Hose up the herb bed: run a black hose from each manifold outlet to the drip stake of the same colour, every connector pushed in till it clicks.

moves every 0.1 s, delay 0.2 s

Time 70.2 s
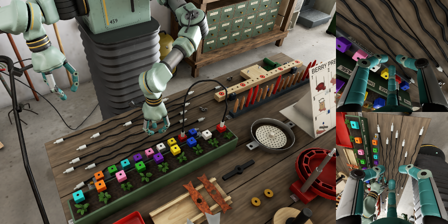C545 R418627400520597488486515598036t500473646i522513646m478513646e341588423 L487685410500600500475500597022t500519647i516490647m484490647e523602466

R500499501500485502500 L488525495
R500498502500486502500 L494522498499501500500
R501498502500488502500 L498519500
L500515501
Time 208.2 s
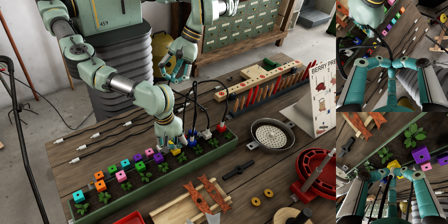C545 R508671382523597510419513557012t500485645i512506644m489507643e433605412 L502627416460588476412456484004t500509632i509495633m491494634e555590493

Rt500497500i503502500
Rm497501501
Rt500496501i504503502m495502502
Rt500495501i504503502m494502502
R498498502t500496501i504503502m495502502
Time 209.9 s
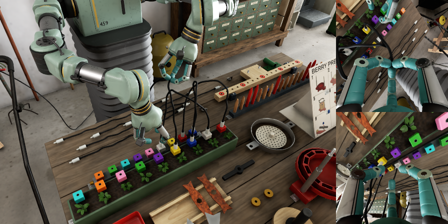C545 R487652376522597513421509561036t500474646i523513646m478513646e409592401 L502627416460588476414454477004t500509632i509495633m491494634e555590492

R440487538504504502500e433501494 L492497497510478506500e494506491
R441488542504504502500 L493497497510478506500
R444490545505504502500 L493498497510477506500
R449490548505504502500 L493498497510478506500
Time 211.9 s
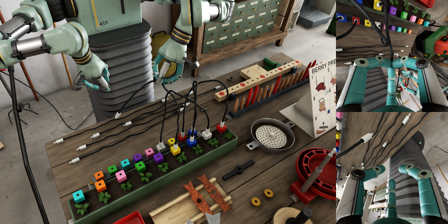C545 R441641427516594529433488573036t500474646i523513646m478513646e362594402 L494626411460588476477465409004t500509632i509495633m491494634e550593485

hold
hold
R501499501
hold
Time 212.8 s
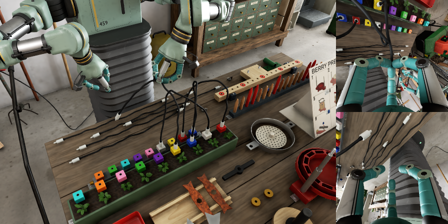C545 R441641427516594529433488573036t500474646i523513646m478513646e362594402 L494626411460588476477465409004t500509632i509495633m491494634e550593485

R522505475485512508500 L501499502
R525505471482514509500
R527506469481515509500
R526509471482515509500
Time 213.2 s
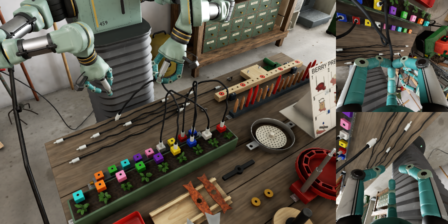C545 R446642421512598517441493580036t500474646i523513646m478513646e371591400 L494626411460588476477465409004t500509632i509495633m491494634e550593485

R523513475485513508500
R518517482489509505500
R511518490
R506513496497502501500
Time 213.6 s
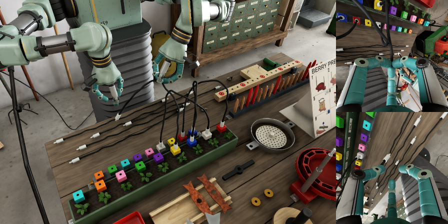C545 R454646411504600498454503589036t500474646i523513646m478513646e383588399 L494626412460588476477465409004t500509632i509495633m491494634e550593485

R502507499
hold
hold
hold
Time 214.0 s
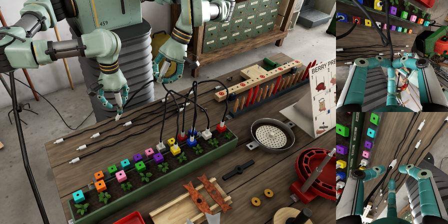C545 R456650409502600494456506590036t500474646i523513646m478513646e385589399 L494626412460588476477465409004t500509632i509495633m491494634e550593486

R500504501499500500500
R500511500
R500520499498500500500
R500526499
R500524499498499500500
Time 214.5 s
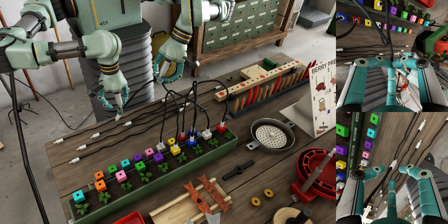C545 R456651409502600494457506590036t500474646i523513646m478513646e386590399 L494626412460588476477465409004t500509632i509495633m491494634e550593486

R500519499
R500511500
hold
hold
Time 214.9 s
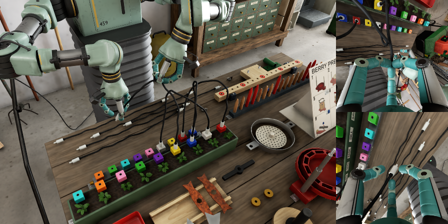C545 R456660408502600492456508589036t500474646i523513646m478513646e386595399 L494626412460588476477465409004t500509632i509495633m491494634e550593486

Rt500504500i497498500m503499500
Rt500512500i490494500m509495500
Rt500503499i496497499m504498499
Rt500513494i483490491m517490492
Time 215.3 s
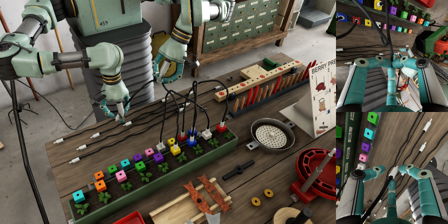C545 R456661408502600492456508589033t500476646i521512647m479512646e386596399 L494626412460588476477465409004t500509632i509495633m491494634e550593486

Rt500504500i496498500m503498500
Rt500501502i500500502
Rt500503499i495497498m505497498
Rt500517490i478487485m523487485
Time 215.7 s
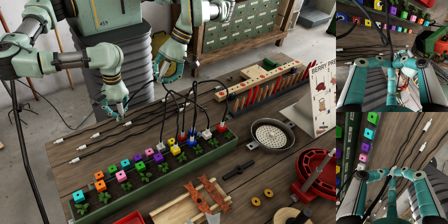C545 R456661408502600492456508589013t500485645i512507645m487507645e386596399 L494626412460588476477465409004t500509632i509495633m491494634e550593486

Rt500528482i467481472m533481472
hold
Ri470484474m530481474
hold
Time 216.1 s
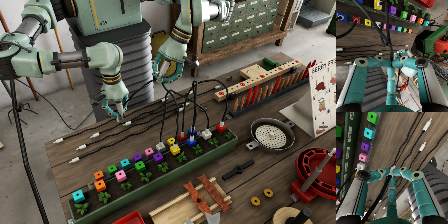C545 R456661408502600492456508589007t500487644i509505644m491507644e386596399 L494626412460588476477465409004t500509632i509495633m491494634e550593486

hold
Lt500495496i492504493m508506492
Lt500505499i502499497m499500496
Lt500515500i512493499m488494498
Lt500519503i516490501m484492500
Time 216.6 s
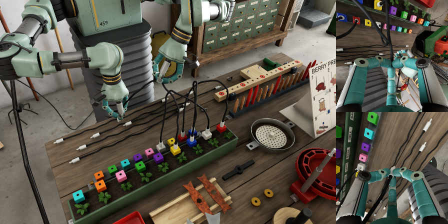C545 R456661408502600492456508589007t500487644i509505644m491507644e386595399 L494626412460588476477465409004t500509632i509495633m491494634e550593486

Rm529479474 Lt500515502i514492502
Lt500507500
hold
Lt500500499
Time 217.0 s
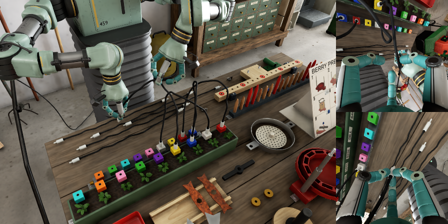C545 R456661408502600492456508589007t500487644i509505644m491507644e386596399 L494626412460588476477465409038t500528634i523487633m477486633e550593486

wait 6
Rm529478473 L500497502
R500498501500501500500 L502494503
R504499502500503499500 L505487505
R511501503499507497500 L509478507
R521503505499512495500 L515473511
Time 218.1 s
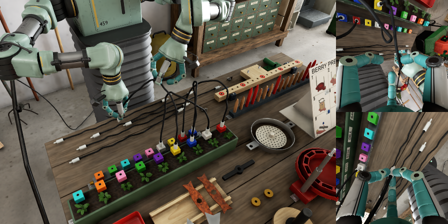C545 R456661408502600492456508589007t500487644i509505644m490506644e386596399 L495625412460588476477465409041t500529632i525486633m475486633e550592486

R529505507498517493500 L524471515
R534505508498521491500 L535475522
R537506509498522491500 L547481529
R537506509497523490500 L554486534
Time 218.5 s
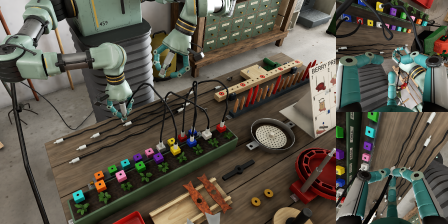C545 R462662409506599490468511594007t500487644i509505644m490506644e391599399 L499618415460588476477465409041t500529632i525486633m475486633e553587490

R538506509497523490500 L556490537500502499500
R537506509497523490500i470485474m528478473 L548492535500506498500
R537506508498522490500 L536496531499512496500
R537506508498522490500 L523499527499517495500
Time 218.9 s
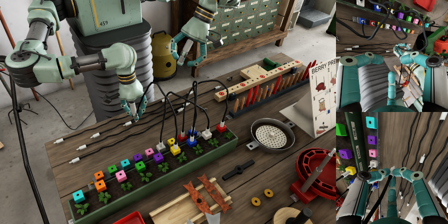C545 R474664411513598485494516599007t500487644i509505644m490506644e400605400 L516613425460588476477465409041t500529632i525486633m475486633e561585503

R537506508498522490500 L514500524498521493500
R536506505498521491500e533505509 L510501523498523492500
R536506499498518492500e534497509 L508501523498525492500
R535506488498514494500e531492508 L509501523498525492500
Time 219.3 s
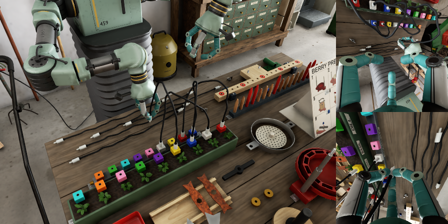C545 R486666413519596480519517597007t500487644i509505644m490506644e410610403 L524613433461590482459465415041t500529632i525486633m475486633e564582509

R535507477 L508502523498525492500
R532509471 L508502523498524492500
R528512470 L508502522498524492500
R520515476 L508502522498524493500
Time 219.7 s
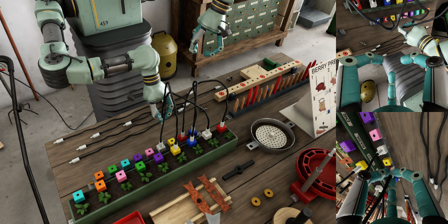C545 R497669411521595475533517593007t500487644i509505644m490506644e417608405 L527614440464593488438467428041t500529632i525486633m475486633e565580512

R512518485i470483473m531482473 L508501522497525492500
R505519493 L508502523497524492500
R500516498 L508501523497524492500
R499511500 L507502523498524492500
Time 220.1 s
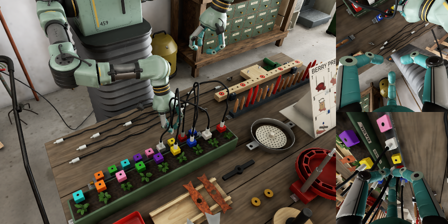C545 R505674402521594475534517592007t500487644i509505644m491507644e423611408 L531615447471596495418472451041t500529632i525486633m475486633e566576517

L508502523498524492500
R498503500 L508502523498524492500
L508502523498525492500
L508501523498525492500
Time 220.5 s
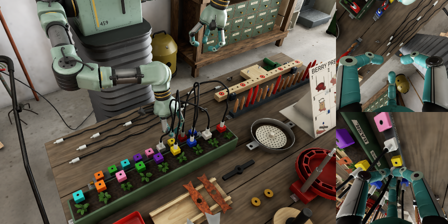C545 R505677402521594475534517592007t500487644i509505644m491507644e423613409 L533616454477597498407478472041t500529632i525486633m475486633e567574521

L508502523498525492500
L508502523498524492500
R499499501 L507502523498524493500
L507502523498524493500
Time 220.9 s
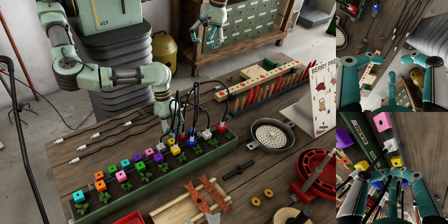C545 R505678402521594474534517592007t500487644i509505644m491507644e423614409 L537617462487599501401487501041t500529632i525486633m475486633e568572527

L508502523498524492500
L507501521498522493500
L506501518498518494500
L503500512499513496500
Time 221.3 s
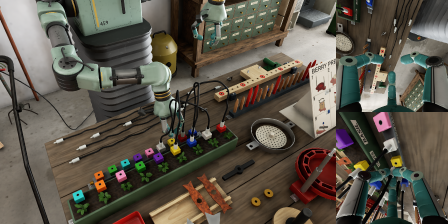C545 R505678402521594474534517592007t500487644i509505644m491507644e423614409 L540619469495600501404495527041t500529632i525486633m475486633e568570534

L501500507
hold
hold
hold
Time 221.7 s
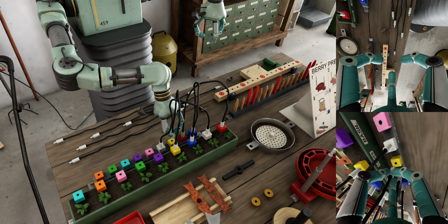C545 R505678402521594474534517592007t500487644i509505644m491507644e423614409 L542619473500600500409500541041t500529632i525486633m475486633e569570537

hold
hold
L498498500
L497498499
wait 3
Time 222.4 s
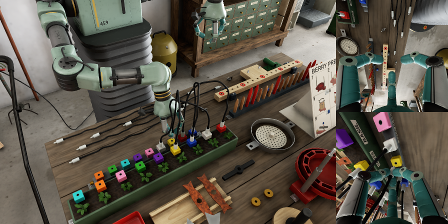C545 R505678402521594474534517592007t500487644i509505644m491507644e423614409 L542619472500600500409500541041t500529632i525486633m475486633e569570537

hold
R498500500502500501500
R498501499503500502500
R498503499503500503500
R499505499503500503500
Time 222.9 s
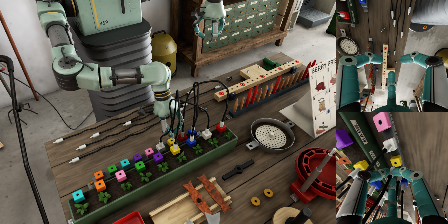C545 R505678402520595476534516592007t500487644i509505644m491507644e423614409 L542619472500600500409500541041t500529632i525486633m475486633e569570537

R499507500
R498508501
R498509500
R498509500
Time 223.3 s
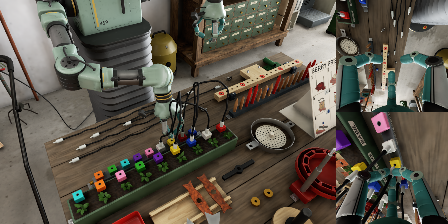C545 R505680402518596478534515593007t500487644i509505644m491507644e424614409 L542619472500600500409500541041t500529632i525486633m475486633e569570537

R498508500
R498506501
R498505500
L499499500
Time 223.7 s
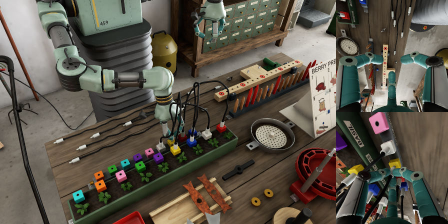C545 R505682402518596478534516593007t500487644i509505644m491507644e424615410 L542619472500600500409500541041t500529632i525486633m475486633e569570537

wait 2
R498504500
R498505500
R498506500
R498508500
R498510500
R497513500
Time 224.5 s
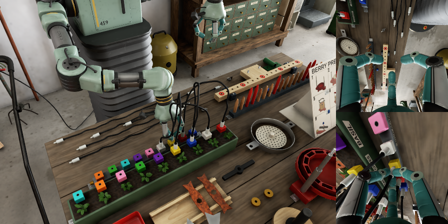C545 R505682402518596477534516593007t500487644i509505644m491507644e425616410 L542619473500600500409500541041t500529632i525486633m475486633e569570536

R497516500
R497516500
R497517500
R497518500
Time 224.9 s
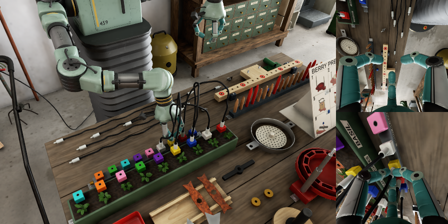C545 R505683402518596477534516593007t500487644i509505644m491507644e425617410 L541619473500600500409500541041t500529632i525486633m475486633e569570536

hold
hold
hold
hold
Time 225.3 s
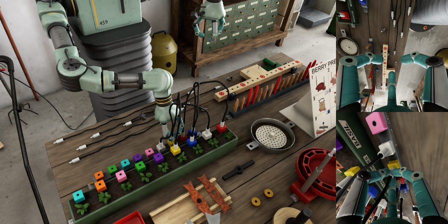C545 R505685402518596477534516593007t500487644i509504643m491507643e425618411 L541619473500600500409500541041t500529632i525486633m475486633e569570536

hold
hold
hold
hold
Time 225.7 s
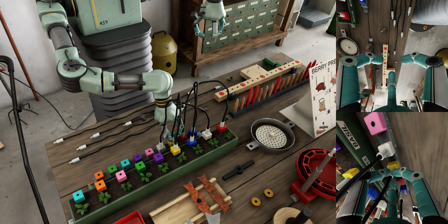C545 R505685402518596477534515593007t500487644i509504643m491506643e424618411 L541619473500600500409500541041t500529632i525486633m475486633e569570536

hold
R497510500
R498508500
R498505500
R498501500
R499499500
R499497500
hold
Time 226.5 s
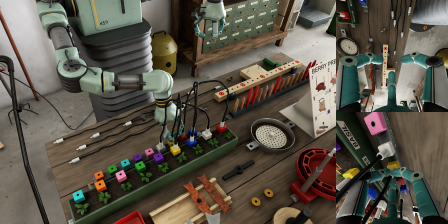C545 R505685402518596478534515593007t500487644i509504643m491507643e424618410 L542619472500600500409500541041t500529632i525486633m475486633e569570536

hold
hold
Rt500523485i473485477m527483477
Rt500510494i487493491m513491491
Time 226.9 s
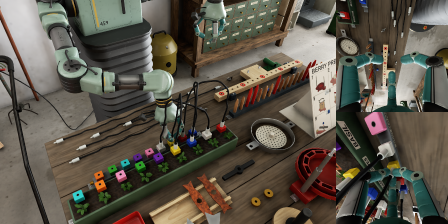C545 R505685402518596478534515593007t500487644i509504643m491507644e424617410 L542619472500600500409500541041t500529632i525486633m475486633e569570537

Rt500495501i505504501m495501501
Rt500489502i512508503m488505503
Rt500489502i513509503m487506503
Rt500490502m488506503
Rt500494501i503502501m491505502
hold
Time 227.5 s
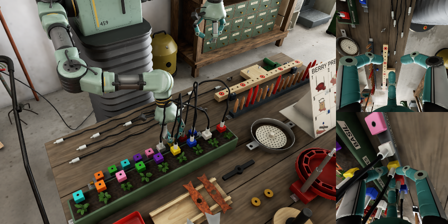C545 R505685402518596478534515593030t500476646i520512646m481511646e424617410 L542619472500600500409500541041t500529632i525486633m475486633e569570537

hold
hold
R498494501t500501500m499501500
R498490501t500502500
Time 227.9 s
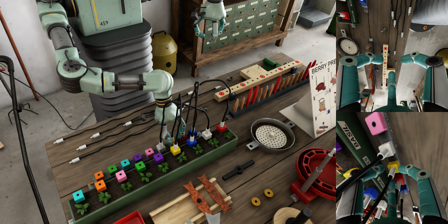C545 R505685402518596478534515593038t500472647i522513647m476514647e424617410 L542619472500600500409500541041t500529632i525486633m475486633e569570537

R497484502m500500499
R496480504t500499499i502501500m499501499
R491477509
R487476514m499501500
